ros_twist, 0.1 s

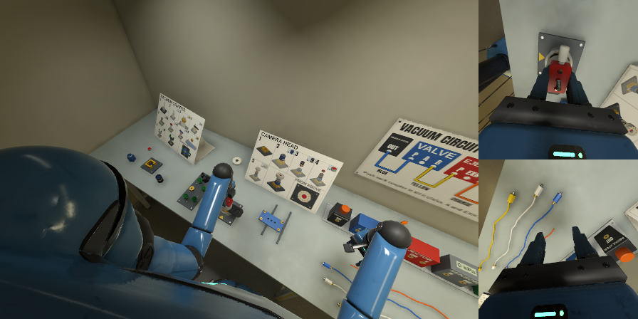R 437 -278 162, 0 0 -100, 71 70 0, 54. L 443 269 115, -1 0 -100, 99 -11 -1, 36. Base. Camera 100 34 916, 57 28 -77, 44 -90 0

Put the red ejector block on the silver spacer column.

right_twist: {linear: {x: 0.000, y: 0.000, z: 0.000}, angular: {x: 0.00, y: 0.00, z: 0.00}}
right_gripper: {position: 0.054}
left_twist: {linear: {x: 0.000, y: 0.000, z: 0.000}, angular: {x: 0.00, y: 0.00, z: 0.00}}
left_gripper: {position: 0.073}
cmd_vel: {linear: {x: 0.000, y: 0.000}, angular: {z: 0.00}}
